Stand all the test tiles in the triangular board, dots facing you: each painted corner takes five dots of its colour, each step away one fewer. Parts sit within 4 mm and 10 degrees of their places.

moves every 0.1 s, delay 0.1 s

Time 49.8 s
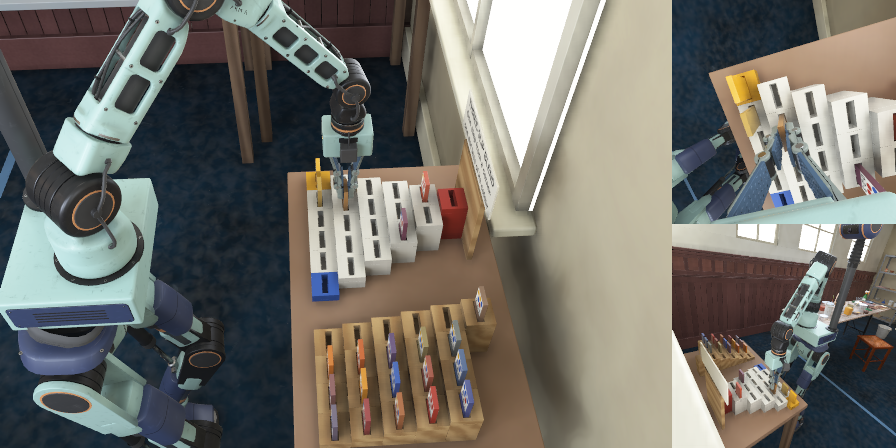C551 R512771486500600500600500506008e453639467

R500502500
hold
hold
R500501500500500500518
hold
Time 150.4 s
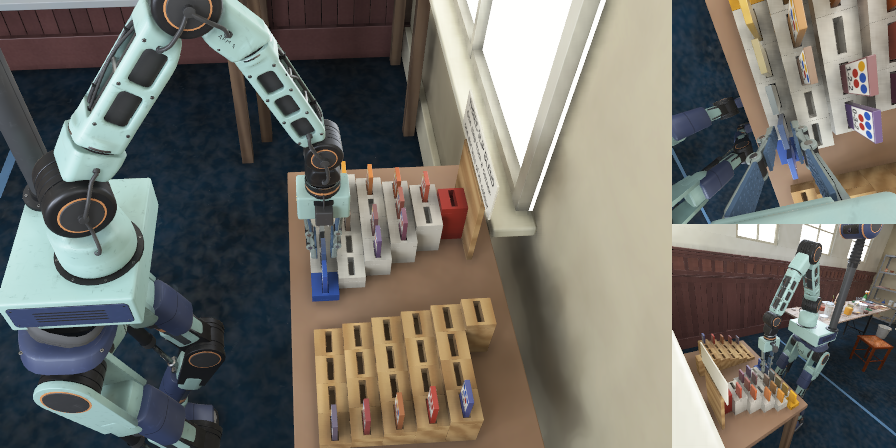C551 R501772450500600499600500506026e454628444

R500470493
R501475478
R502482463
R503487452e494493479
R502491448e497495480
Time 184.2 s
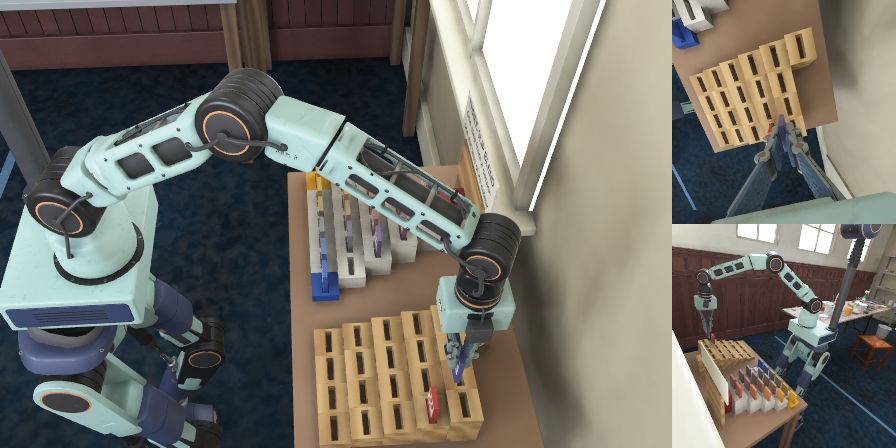C551 R552743378500600499600500506008e473641409

R475503547
R475504546
R474504545
R474505546
R475506546
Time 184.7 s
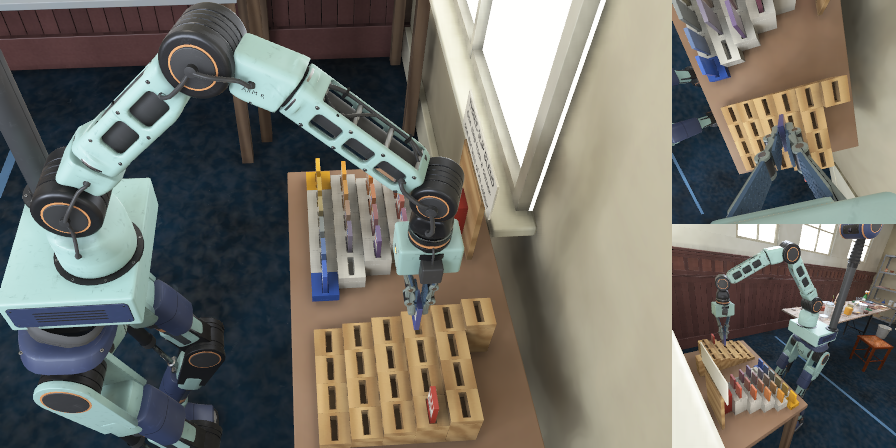C551 R537745403500600499600500506008e462630422

R476507545
R475508545
R475509545
R475511546e488494519
R476513544e491496519
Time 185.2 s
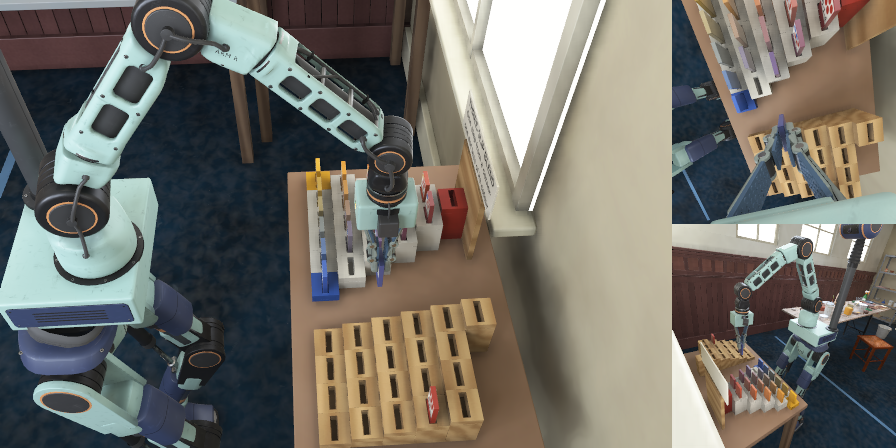C551 R524750428500600499600500506008e454625432

R479516538e495499516
R484520529e501503513
R490520518e505506509
R495517507e507506504
R499511501501500500500e506504501
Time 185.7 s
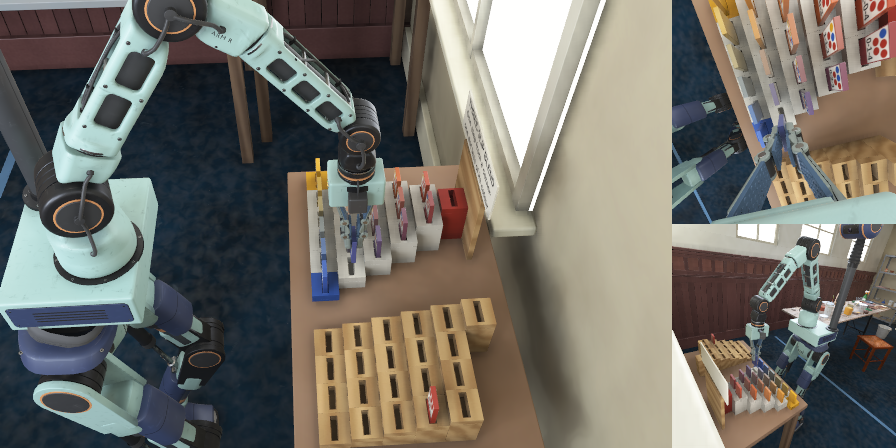C551 R514760444500600499600500506008e454626438

R500506500
hold
hold
hold
R500507499500500499500
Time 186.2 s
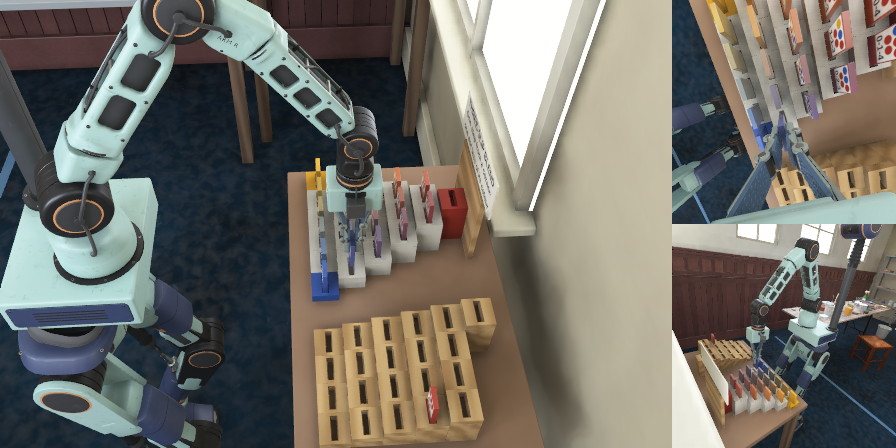C551 R514762444500600500600500506008e455627438

R500514499
R500518500
R500517500
R500514500
R500511500
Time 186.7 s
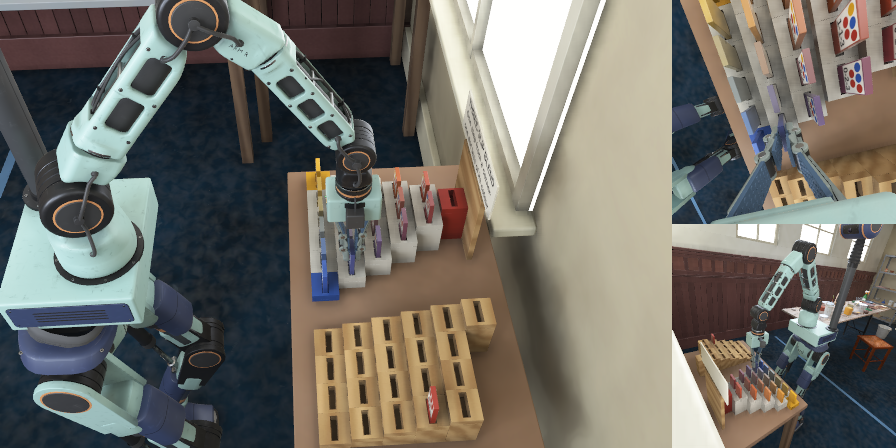C551 R514770444501600500600499506008e460631439

R500506500
hold
hold
R500500500500500500518
hold
hold
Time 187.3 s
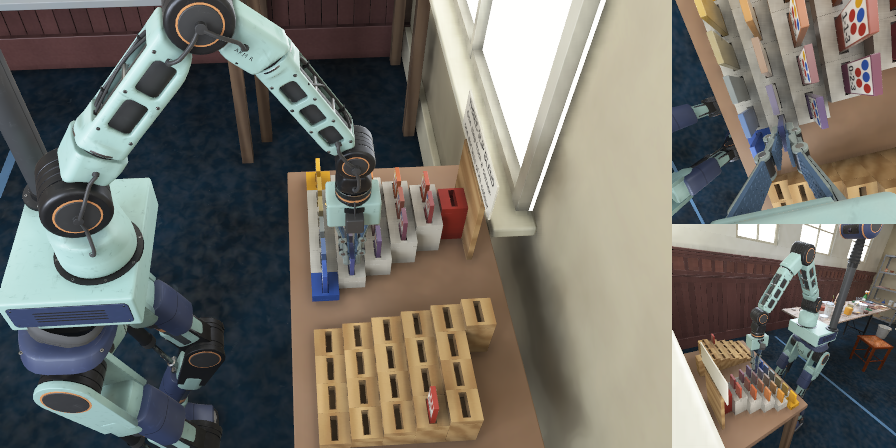C551 R514771444501600500600499506012e461631439

hold
R500499500
R500493500
R500486500500501499500
R500477499501504499500
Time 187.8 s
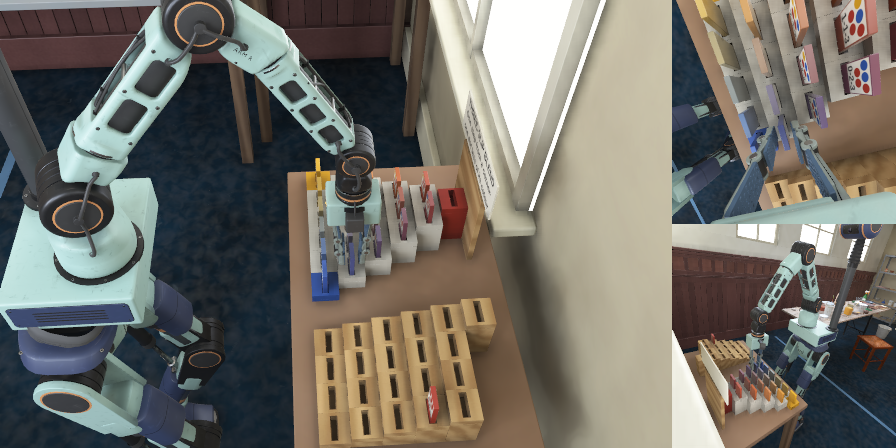C551 R515769444501600500600499506026e459630439

R501470496501508500500
R506472485501513499500
R510479475502516499500
R512485469502518499500
R513489467502518499526
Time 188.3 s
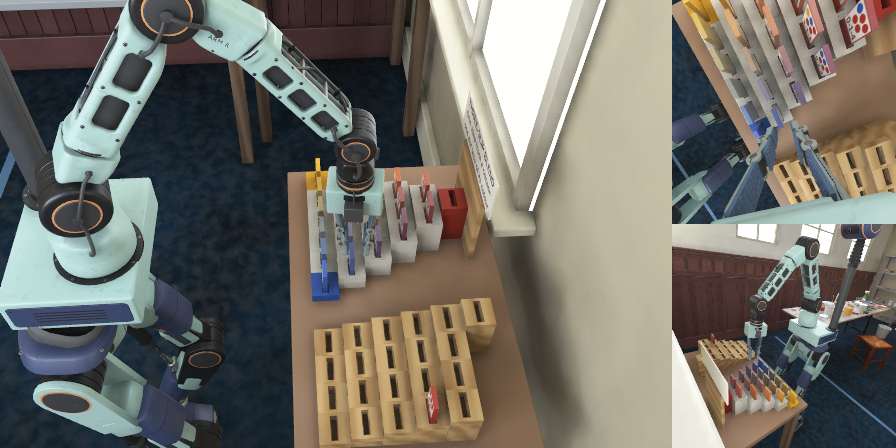C551 R518756436503600502599497484026e452624433

R512491467502518499500
R513491467502518498500
R512492466501518498500e503501493
R512493466501518499500e505502494
R513493467502518499500e506503492
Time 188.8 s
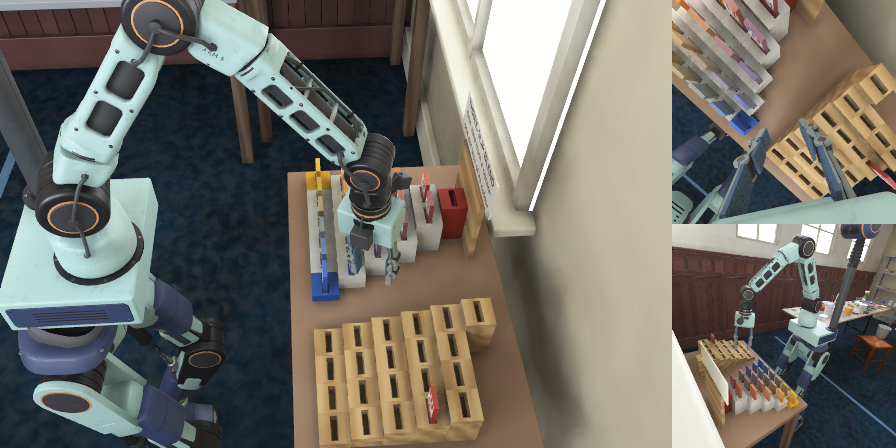C551 R524751418507600504587496451052e454624428

R513494466502518498500
R513494466502518498500
R513494465501518498500
R513495465501518499500
R513495466502518499500
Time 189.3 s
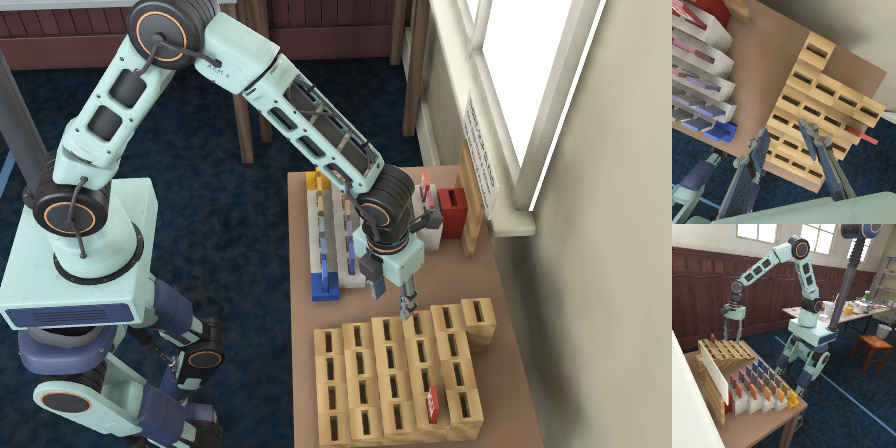C551 R532748399511599504566496425052e458627422

R513495466502517498500
R513495465501518498500
R513496465501518498500
R513498465502518498500
R513500465502518498500
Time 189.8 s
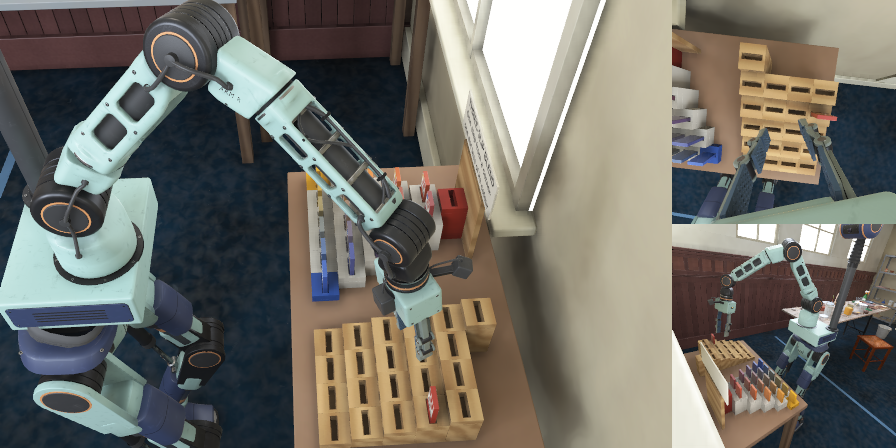C551 R539745380515599503537498407052e464632416

R513502466502518498500e514514491
R512507470501516498500
R510512474501513499500
R505514484501508499500
R502513494500503499500
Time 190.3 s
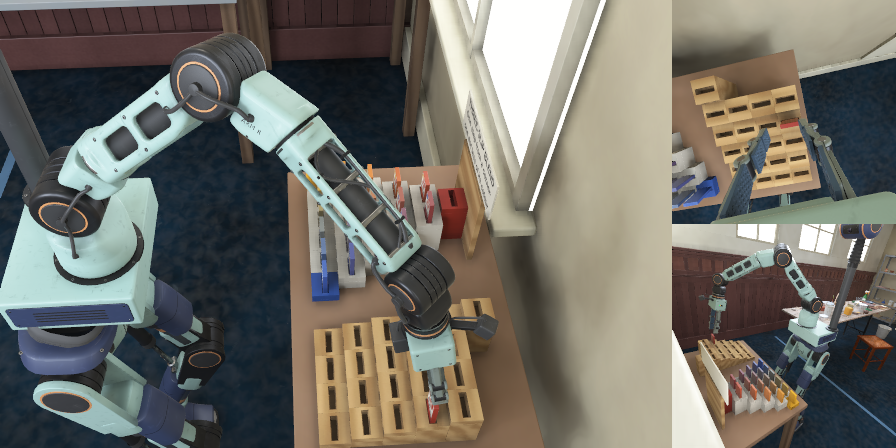C551 R545749364518598502508501400052e471639410

R500508500
R500504501
hold
hold
hold
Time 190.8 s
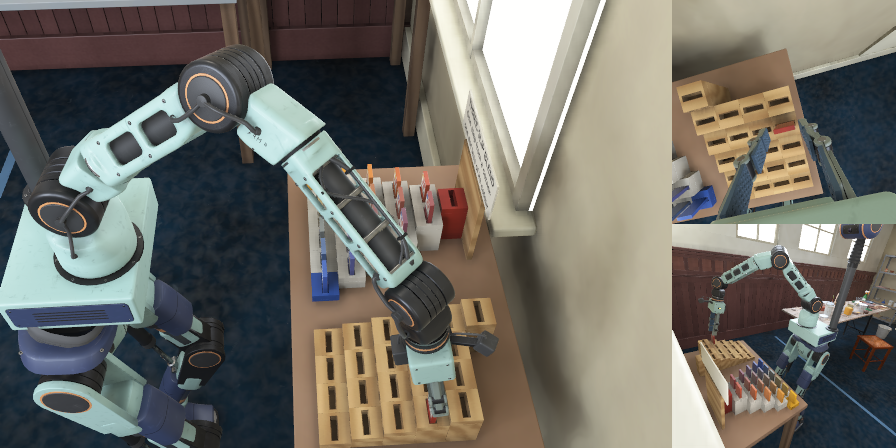C551 R545752363519598502507500400052e472640410

R501507501
R501514501499500500500
R500520500
R500520500
R500515499
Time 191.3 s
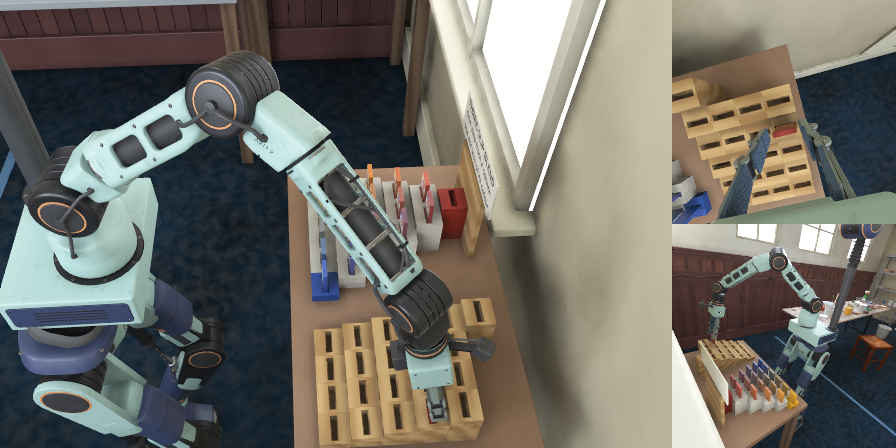C551 R546760364519598501507499400052e474643409

R500509500
hold
R500501500
R500500500500501500460
R500500500500500500460
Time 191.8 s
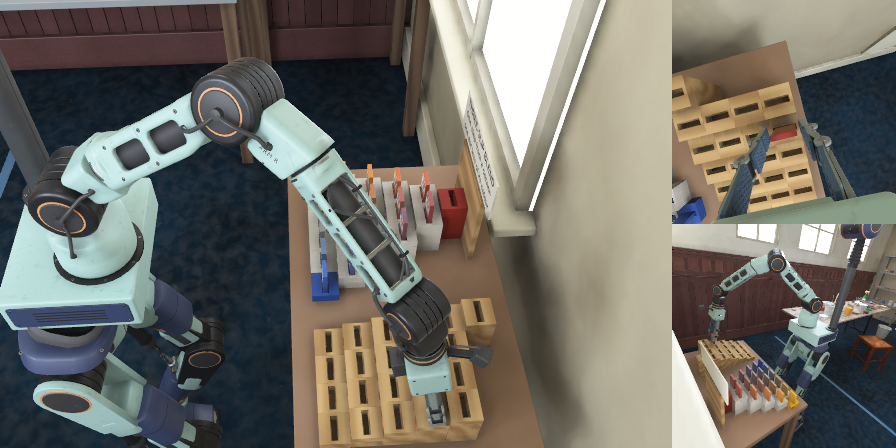C551 R546762364519598501507499400050e475644409

R500500500500500500460
R500500500500500500460
hold
hold
R500499500
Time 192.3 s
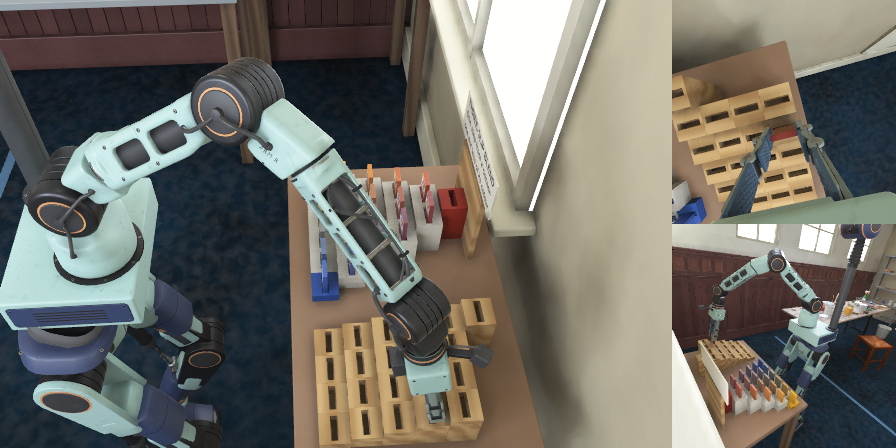C551 R546762364519598501507499400039e475644409

R500493500
R500485500
R500473500
R500466502
R502466510
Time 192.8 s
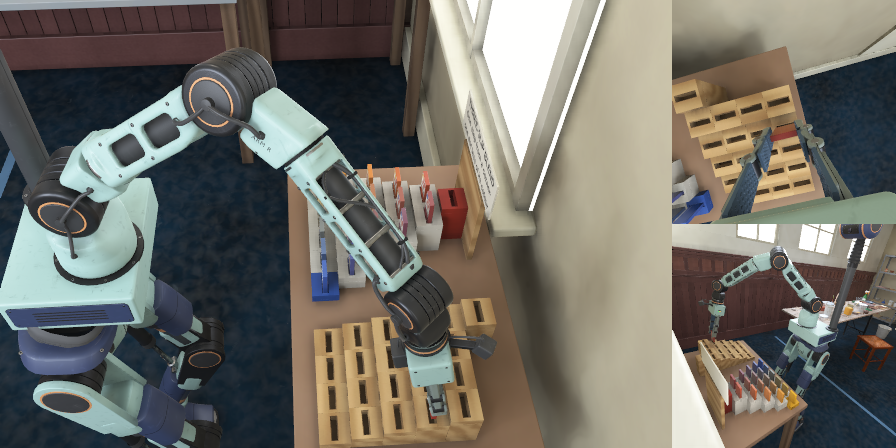C551 R546750364519598501507499400039e471640411

R505472522
R507479535e493491523
R509484544e494492528
R510488550
R510491551
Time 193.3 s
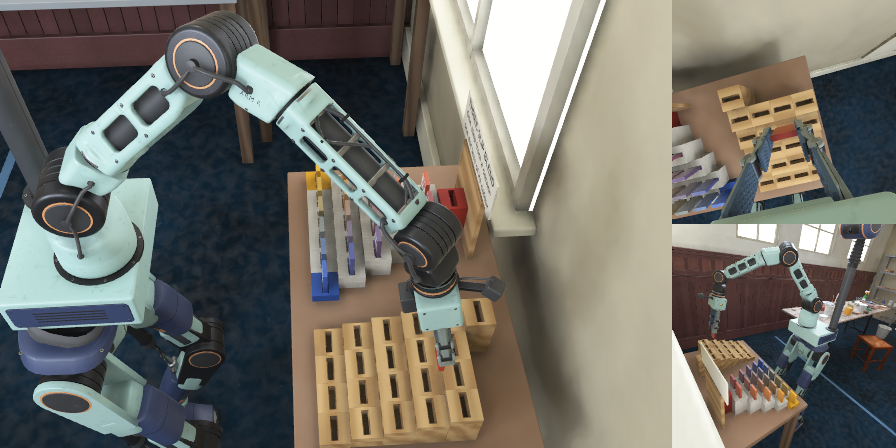C551 R550740386519598500507499400039e467634423

R510493551
R510493552
R510493551501500500500
R510494551
R510495550
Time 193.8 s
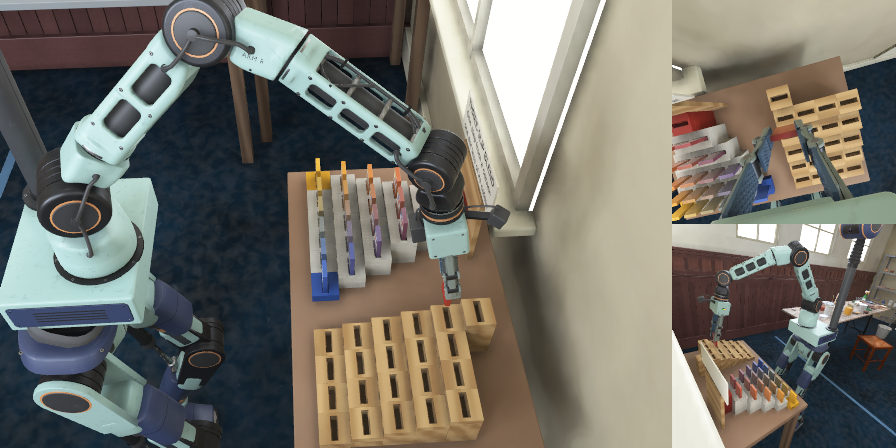C551 R555736412519598501506499400039e464633435

R511496551e499506524
R510496550e500507525
R510496551
R510497551
R511499552501500500500
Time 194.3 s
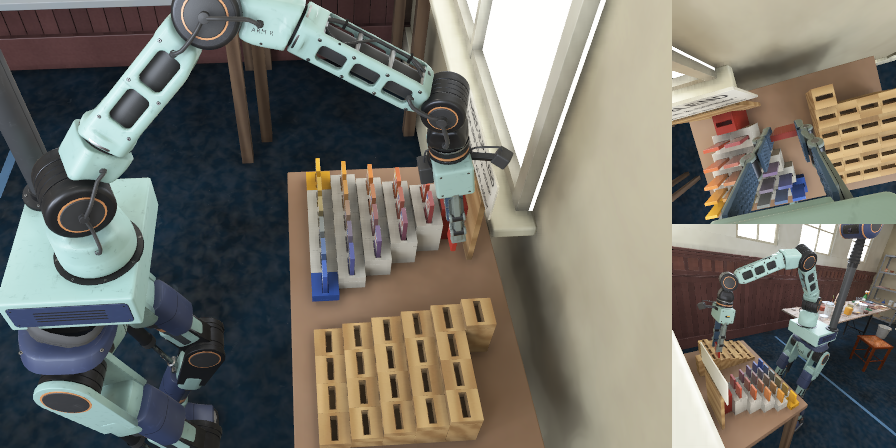C551 R560734440519598501507499400039e463637448

R511501551
R510502551
R510504549
R510508548
R508515539
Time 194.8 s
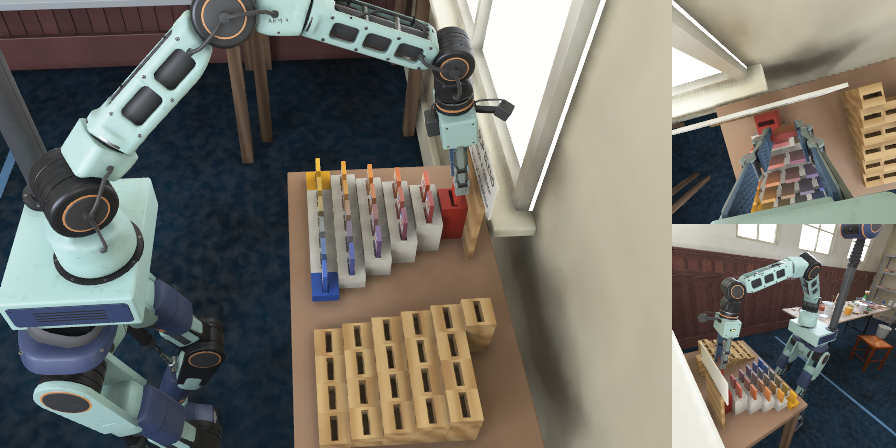C551 R565736468519598501507500400039e467646458

R505519526
R503517513
R501513504
R500508500
R500504499
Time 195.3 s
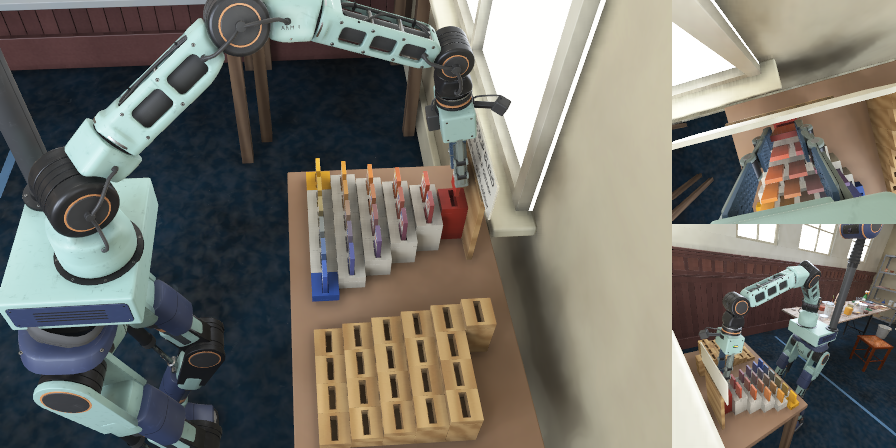C551 R566744475519598501507500400039e469651462

hold
hold
hold
R500506500499500500500
R500513500
R500518501499500501500e503511507
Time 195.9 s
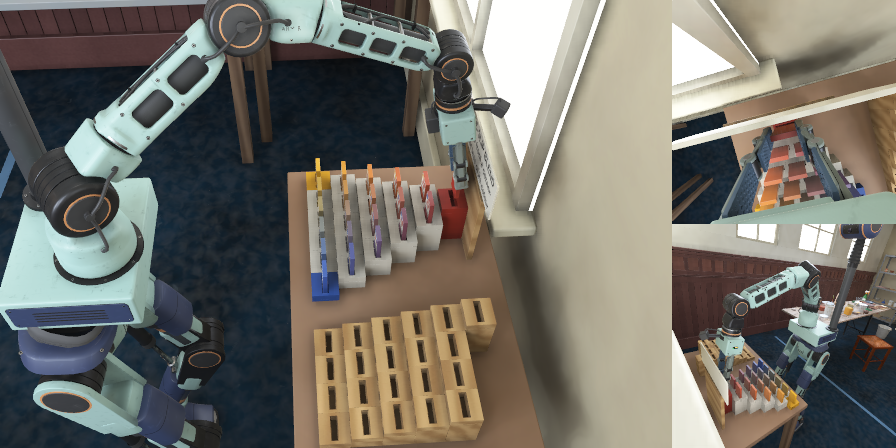C551 R566746475519598501507499400039e470653462

R500518500
R500515500
R499511499
R499505500
hold
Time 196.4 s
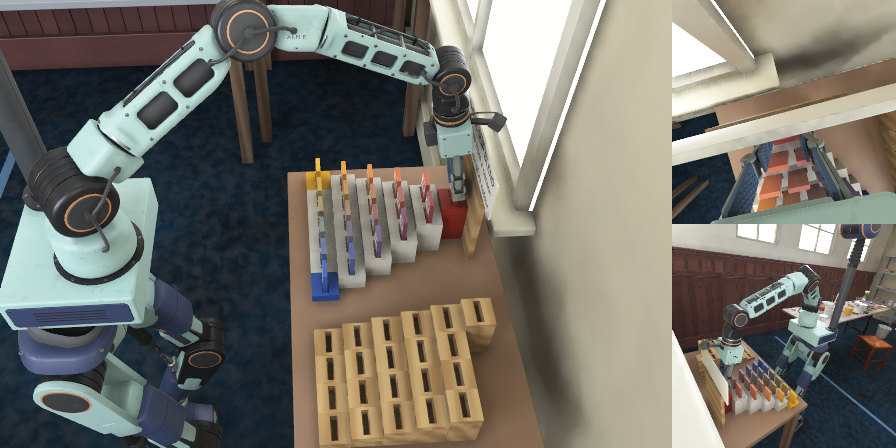C551 R566754475519598500507499400039e471656464

hold
R500502500500500500513
hold
hold
hold
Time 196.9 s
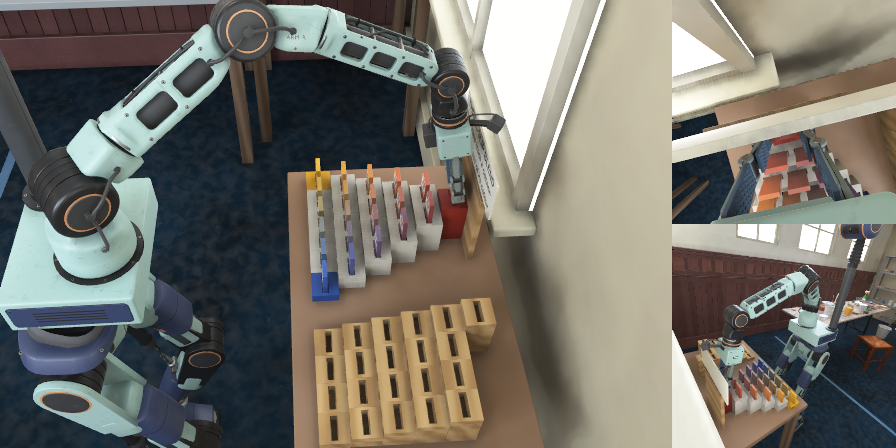C551 R566755475519598500507499400052e471656464

R500496500
R499490500
R495480500
R487469500
R476464499500500500540
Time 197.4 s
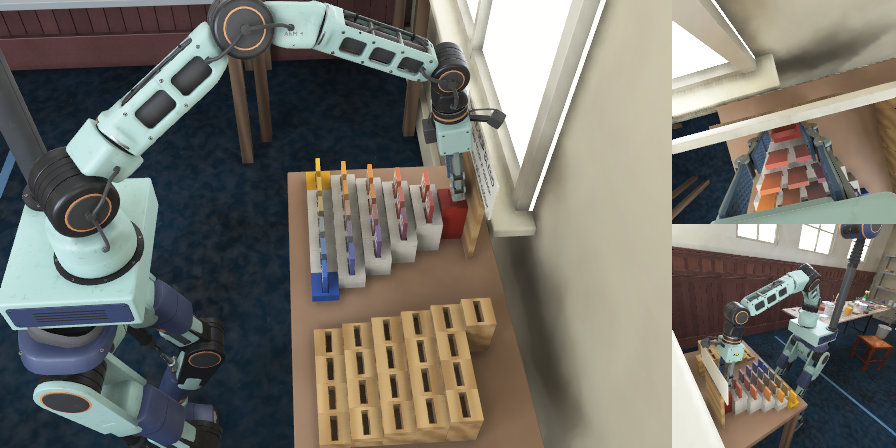C551 R565748475519598500507499400052e467650463

R466465499500500500540
R459469497499500501540
R454473498499500501540
R452478498499500501540
R451482497500500501540
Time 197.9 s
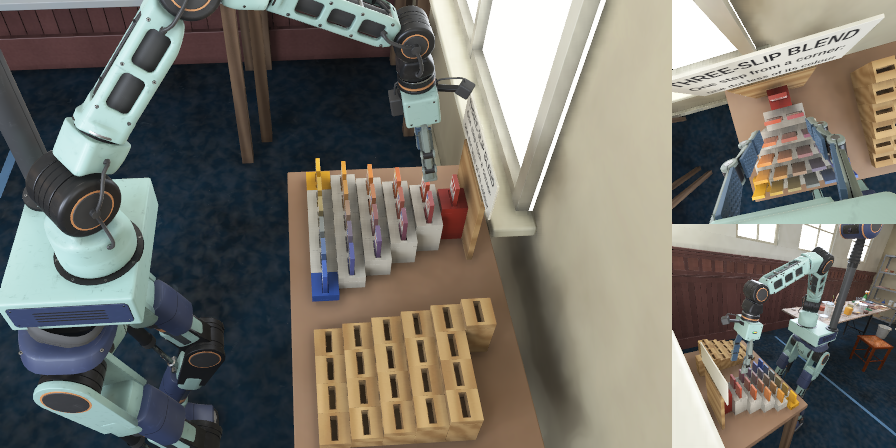C551 R541730474520598500507499400097e446630460

R452485497500500501540e460474488
R453487497499500501527
R460490499
R470493499
R481496499
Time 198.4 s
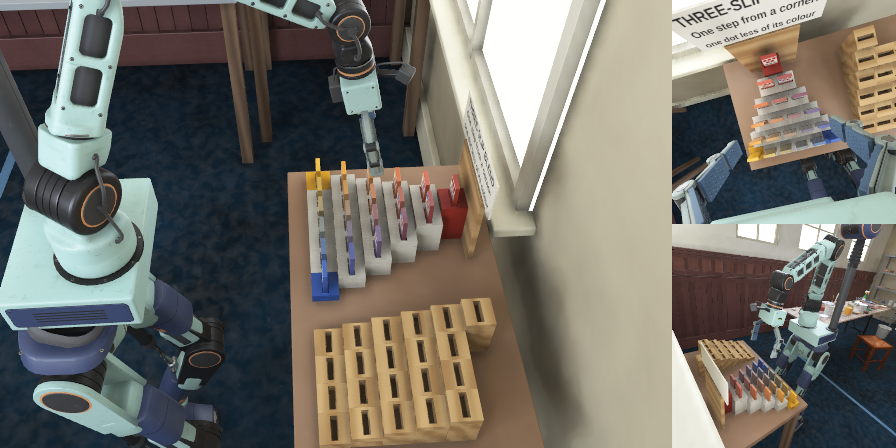C551 R520724472520598500507499400138e428618451

R490499499
R496500500500500501500
hold
hold
R500500500
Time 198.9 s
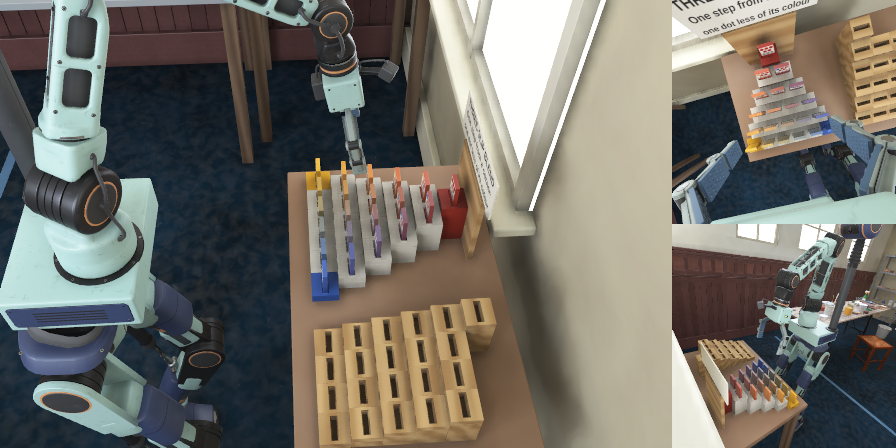C551 R516723472519598500507499400138e426617450

hold
hold
hold
hold
hold
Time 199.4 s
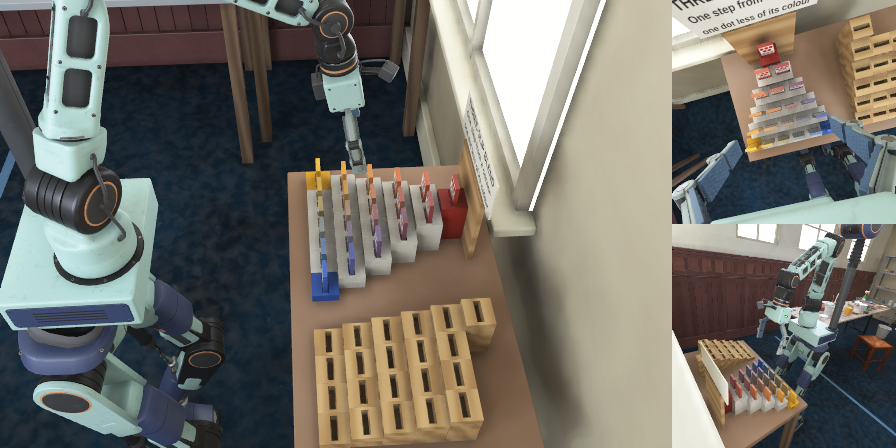C551 R516723472519598500507499400138e426617450

hold
hold
hold
hold
hold
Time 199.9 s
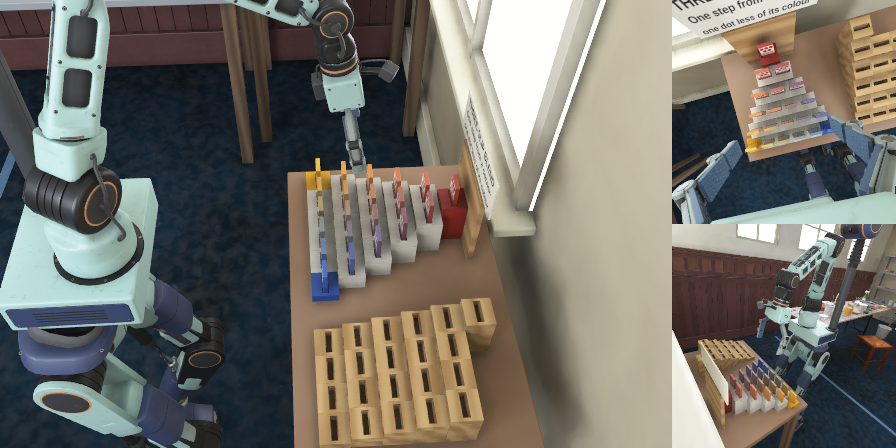C551 R516723472519598500507499400138e426617450

done
